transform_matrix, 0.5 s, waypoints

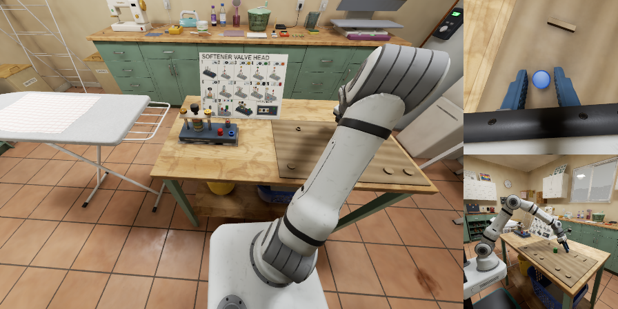R 548 -428 35, 15 -48 -86, -95 -31 1, 33. Base. Camera 0 146 527, 63 -3 -77, -5 -100 0
matrix: 0.269 -0.952 0.146 0.548 -0.820 -0.306 -0.484 -0.428 0.506 0.011 -0.863 0.035; gripper: 0.033
base: 0.000 0.000 0.000

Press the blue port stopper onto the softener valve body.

matrix: 0.269 -0.952 0.147 0.548 -0.824 -0.306 -0.477 -0.428 0.499 0.008 -0.867 0.037; gripper: 0.000
